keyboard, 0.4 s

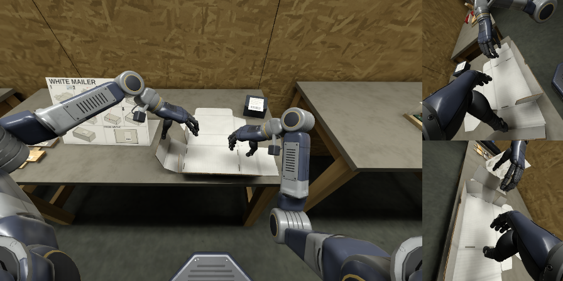R 116 485 382, -7 100 6, -89 -9 45, 50, tips 15 17 124, 21 82 125, 4 82 125, -12 83 122, -27 84 109. L -116 433 418, 1 100 -1, -98 1 -18, 96, tips 15 16 121, 21 -106 124, 4 -107 125, -13 -107 121, -28 -104 102. Base. Head 0 48. Camera 587, 0 74 67, 100 0 0

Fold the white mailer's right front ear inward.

R> d39 f1 s48 i3 e15 j4 z4 thumb -1 -13 2 index 0 4 1 middle 0 3 1 L> d51 f28 s2 q5 thumb 0 -5 3 middle 0 2 1 little 1 1 1
